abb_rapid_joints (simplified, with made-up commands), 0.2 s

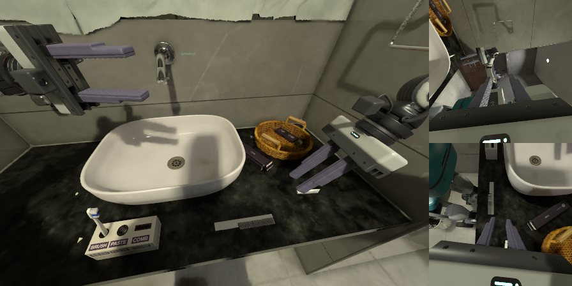R joints 52 74 -33 121 -67 91 -39, 357 -238 876, 2 49 -87, 100 -8 -2, 32. L joints 95 62 -81 97 2 70 12, 394 104 1124, -26 -96 4, -1 4 100, 50. Torso joints 206. Base. Head -4 40. Camera 155 -6 1185, 76 -5 -64, -7 -100 0
T_ROB_R: MoveAbsJ [52.3,74.3,-32.9,121.2,-67.2,90.8,-38.6], v10, fine, tool0;
T_ROB_R: g_MoveTo 32.0;
T_ROB_L: MoveAbsJ [94.7,62.2,-81.1,97.0,1.5,69.7,11.5], v10, fine, tool0;
T_ROB_L: g_MoveTo 49.9;
Set_torso [206.2];
Set_base [0.0,0.0,0.0];
Set_head [-3.9,40.0];

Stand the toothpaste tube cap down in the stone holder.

T_ROB_R: MoveAbsJ [45.6,81.1,-32.6,114.9,-66.8,87.7,-51.9], v400, fine, tool0;
T_ROB_L: MoveAbsJ [94.7,62.2,-81.1,96.9,1.5,69.8,11.5], v10, fine, tool0;
Set_base [0.0,0.1,0.0];
Set_head [-3.8,40.0];
